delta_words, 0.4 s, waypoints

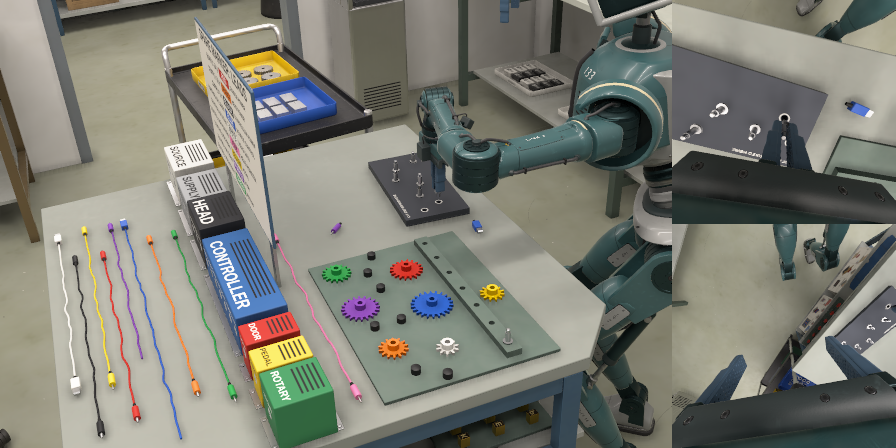R 381 635 1999, 0 100 0, -39 0 -92, 110. L 162 922 1652, 0 100 1, 31 0 -95, 9. Base. Camera 986, -4 52 85, 100 8 0

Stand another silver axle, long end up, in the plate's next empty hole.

L down 6 near 1 close 9
